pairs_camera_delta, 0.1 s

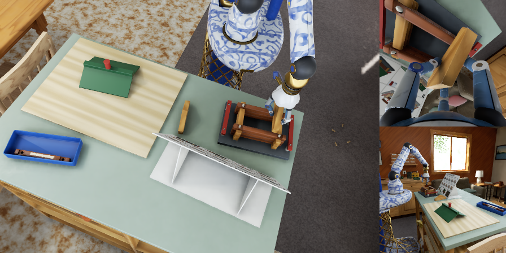R 317 -48 1086, -7 51 86, 97 23 -6, 31, tips 0 -11 148, 23 19 147, -23 19 147. Base. Camera 1022, 7 -50 -86

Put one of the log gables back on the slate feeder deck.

position x=+24 y=+22 z=+7 rotation rx=-0.3 ry=+0.2 rz=-0.2 grip=-15 thumb thumb_x=+0 thumb_y=+24 thumb_z=-15 index index_x=-4 index_y=-17 index_z=-3 middle middle_x=+4 middle_y=-17 middle_z=-4 | base forward=+0 left=+0 turn_left=+0.0
